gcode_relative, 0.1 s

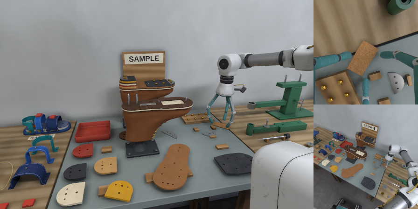R 692 -323 28, 0 0 -100, -54 84 0, 72, tips 0 -43 199, 37 21 199, -37 21 200. Base. Camera -33 283 485, 87 -32 -38, -34 -94 0

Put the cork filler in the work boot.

G91 G1 X-0.1 Y-0.5 Z-1.8 A0.0 B0.0 C0.0 S63.3
M100 (thumb) 0.0 1.0 -1.0
M100 (index) -3.0 -2.0 -1.0
M100 (middle) 3.0 -2.0 -1.0
